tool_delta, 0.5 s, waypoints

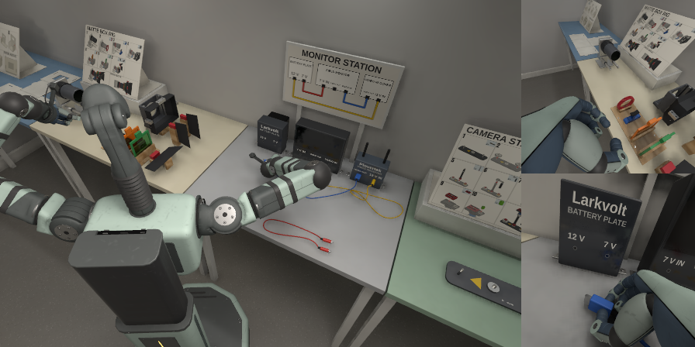R 39 950 998, -35 80 49, 72 -11 69, 3, tips 15 26 90, 16 47 91, 5 37 60, -9 34 54. L -652 640 900, 58 67 46, 79 -33 -51, 11, tips 15 -23 91, 15 -56 92, 5 -37 62, -8 -33 56. Base. Camera 955, 0 71 70, 100 -1 0

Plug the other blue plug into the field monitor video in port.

R497499505500500500497t500507498i501494498m500500496r500500496 L500500500500500500501t500500500i500500500m500501500r500500500 B500500500
